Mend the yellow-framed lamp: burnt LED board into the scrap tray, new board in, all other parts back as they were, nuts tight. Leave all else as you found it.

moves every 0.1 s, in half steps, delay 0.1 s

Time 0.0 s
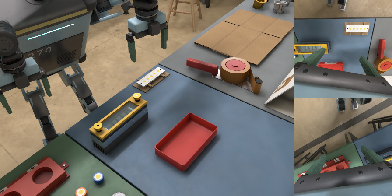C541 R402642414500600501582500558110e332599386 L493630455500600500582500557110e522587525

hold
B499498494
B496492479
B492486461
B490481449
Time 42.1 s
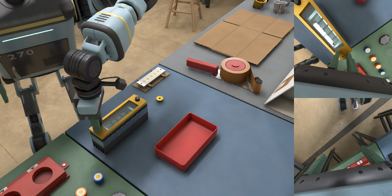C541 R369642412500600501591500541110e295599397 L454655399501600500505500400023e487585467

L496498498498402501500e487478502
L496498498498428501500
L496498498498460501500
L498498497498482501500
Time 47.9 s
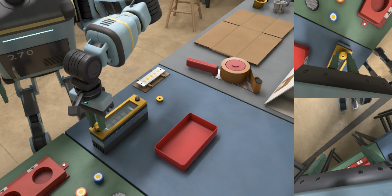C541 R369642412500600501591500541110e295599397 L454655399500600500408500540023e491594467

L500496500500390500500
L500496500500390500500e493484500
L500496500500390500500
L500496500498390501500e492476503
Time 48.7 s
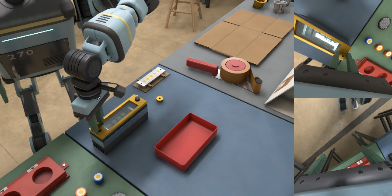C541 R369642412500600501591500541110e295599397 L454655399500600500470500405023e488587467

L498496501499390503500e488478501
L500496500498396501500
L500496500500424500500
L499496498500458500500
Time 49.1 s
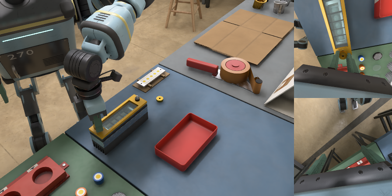C541 R369642412500600501591500541110e295599397 L454655399500600500541500409023e486582467

L499496498500482500500
hold
hold
L500496500500524500511
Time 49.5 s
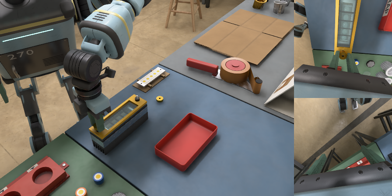C541 R369642412500600501591500541110e295599397 L454655399500600500566500424023e485581467

L498496501500550500500
L499500503500578500500
L500502500500600500500
L502502499502608499500
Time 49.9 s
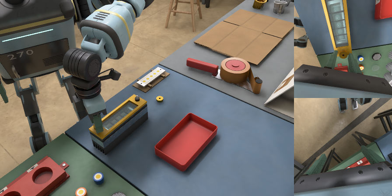C541 R369642412500600501591500541110e295599397 L453654399500600500544500410034e486583467

L500502500501608497500e506516498
L501502502499610498500
L500500500500610500500
L500500500500610500500e506514498
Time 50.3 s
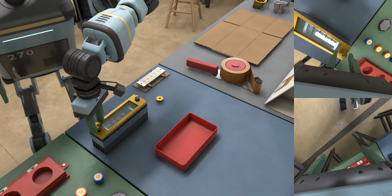C541 R369642412500600501591500541110e295599397 L454655399500600500455500411034e488588467

L500500500500610500500
L500500500500608500500
L500502500502608499500
L500500500499610498500e504512499
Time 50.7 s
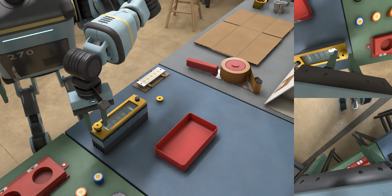C541 R369642412500600501591500541110e295599397 L454655399500600500403500474034e490591467

L500500500500610500500
L500500500500610500500
L500500500500608500500e503506501
L500500500500608500500
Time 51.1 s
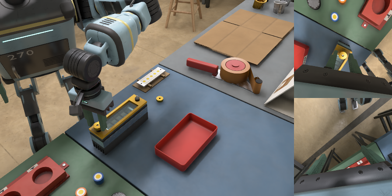C541 R369642412500600501591500541110e295599397 L454654399500600500416500554034e491595466

L500500500500610500500
L500502500500610500500
L500500500500610500500
L500500500499610498500
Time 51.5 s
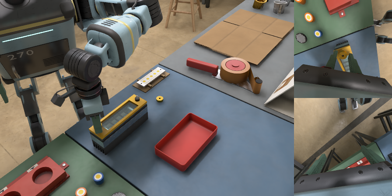C541 R369642412500600501591500541110e295599397 L454655399500600500484500599034e492597466

L500500500499610498500e502506499
L500500500502610499500
L500500500502610499500
L498504501500608500500
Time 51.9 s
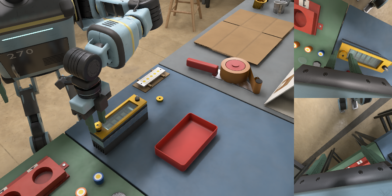C541 R369642412500600500591500541110e295598397 L454654399500600500563500578034e492599466

L500500500500608500500e501504502
L501498502500610500500
L500498500500604500486
L500500500499576498500
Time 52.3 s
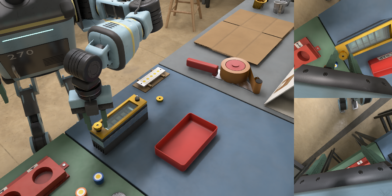C541 R369643412500600501591500541110e295599397 L454655399500600500599500516034e493601466

L500500500500538500500
L500500500500496500500
L500500500500458500500
L500500500500424500495e497490499
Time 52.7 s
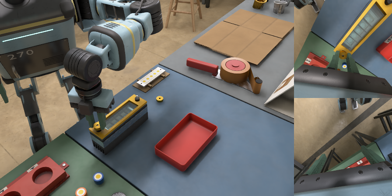C541 R369642412500600501591500541110e295599397 L454654399500600500597500475023e493602466

L500500500500400500500
L500500500500392500500
Re500502500 L500500500500390500500e497490499
L500500500500390500500
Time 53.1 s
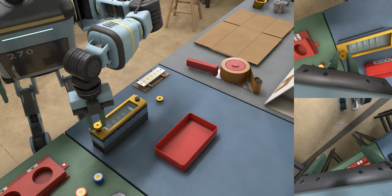C541 R369642412500600501591500541110e295598397 L454654399500600500595500532023e492601466

L500500500500390500500
L500500500498390501500e497488499
L500500500498390501500
L500500500498392501500
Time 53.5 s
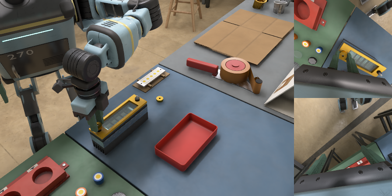C541 R369642412500600501591500541110e295599397 L454654399500600500529500596023e492598466

L500500500498392501500e497484502
L501500502500390500500
L501500502500390500500
L501500502500390500500
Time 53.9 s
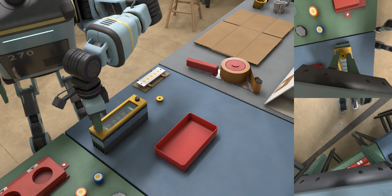C541 R369642412500600501591500541110e295599397 L454654399500600500449500586023e491595466

L501500502500390500500
L501500502498390501500e497482502
L499500503498390501500
L499500503501392502500
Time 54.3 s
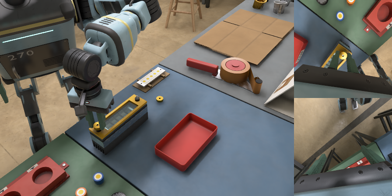C541 R369642412500600501591500541110e295599397 L454654399500600500402500520023e490593467

L499500503501392502500
L498500501501390502500
L498500501500390500500e491480501
L498500501500390500500
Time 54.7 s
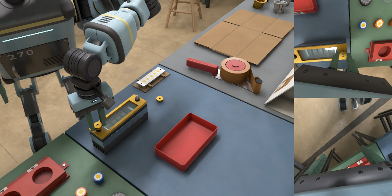C541 R369642412500600501591500541110e295599397 L454654399500600500420500440023e490590467

L498498501500390500500
L498498501499390503500
L498498501499392503500e489478502
L498498501500392500500
